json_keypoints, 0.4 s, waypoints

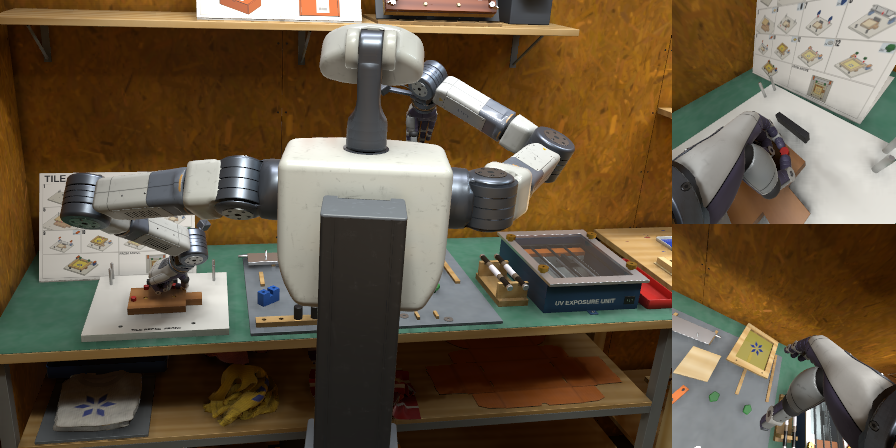R 612 -125 406, 0 0 -100, 100 0 0, 96, tips 15 -12 123, 21 106 124, 4 106 125, -13 107 122, -28 104 102. L 489 475 34, 40 -9 -91, -23 -97 0, 2, tips 18 -34 106, 18 -58 108, 6 -43 68, -10 -40 60, -21 -40 55. Base. Camera -1159 13 869, 93 3 -36, 4 -100 4
{"right": {"points": [612.3, -124.9, 525.5, 554.3, -124.8, 405.5, 670.3, -124.8, 405.5], "thumb": [14.9, -12.0, 123.1], "index": [21.1, 105.6, 124.2], "middle": [3.9, 106.3, 125.3], "ring": [-12.5, 106.7, 121.6], "little": [-28.2, 104.3, 102.2]}, "left": {"points": [441.2, 485.9, 144.0, 486.1, 464.2, 34.3, 491.1, 485.8, 34.3], "thumb": [17.8, -33.7, 106.1], "index": [18.3, -58.5, 107.5], "middle": [6.4, -43.3, 68.3], "ring": [-9.7, -40.0, 60.5], "little": [-21.2, -39.6, 54.9]}, "base": [0.0, 0.0, 0.000]}

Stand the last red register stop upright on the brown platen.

{"right": {"points": [612.8, -124.9, 525.6, 554.8, -124.8, 405.6, 670.8, -124.9, 405.6]}, "left": {"points": [441.8, 486.1, 151.7, 487.0, 465.5, 42.0, 491.5, 485.0, 42.0], "thumb": [17.8, -36.7, 105.0], "index": [19.3, -54.5, 106.5], "middle": [6.4, -44.3, 65.3], "ring": [-9.8, -40.2, 59.1], "little": [-21.0, -39.9, 53.5]}, "base": [0.2, -0.5, 0.000]}
